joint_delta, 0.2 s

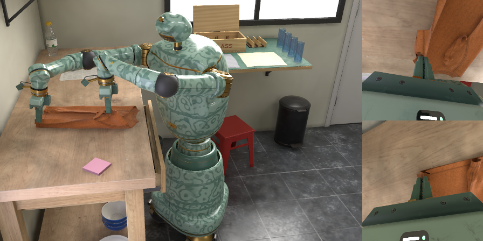R joints 109 19 -88 44 -134 112 28, 713 -245 928, 12 -10 -99, -65 -76 0, 3. L joints 121 6 -89 84 144 -116 77, 498 -26 984, 0 1 -100, -65 -76 -1, 2. Torso joints 202. Base. Camera 1245 1217 1737, -60 -63 -49, -73 68 1

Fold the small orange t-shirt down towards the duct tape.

R502513498514503507497499 L511481500501510506517498
